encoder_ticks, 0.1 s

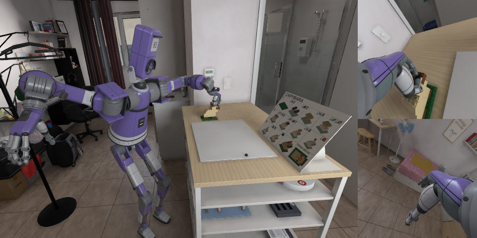R joints 87 142 -52 120 -88 68 -132, 209 -573 265, 0 0 -100, 54 -84 0, 96, tips 15 -12 123, 21 106 124, 4 106 125, -13 107 122. L joints 119 103 -91 123 54 -101 101, 323 536 112, 0 0 -100, -7 -100 0, 4, tips 17 -32 107, 19 -58 107, 7 -45 63, -10 -43 56. Torso joints 433. Base. Camera 894 -683 553, -57 73 -38, 80 60 -6
3042,3669,1455,3419,1048,2822,546,96,15,-12,123,21,106,124,4,106,125,-13,107,122,3401,3225,1014,3450,2664,897,3200,4,17,-32,107,19,-58,107,7,-45,63,-10,-43,56,433,0,0,2048

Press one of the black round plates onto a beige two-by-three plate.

3041,3669,1456,3419,1048,2822,547,96,15,-12,123,21,106,124,4,106,125,-13,107,122,3400,3222,1013,3449,2665,896,3203,0,17,-38,103,20,-52,104,7,-45,63,-10,-43,56,433,0,0,2048
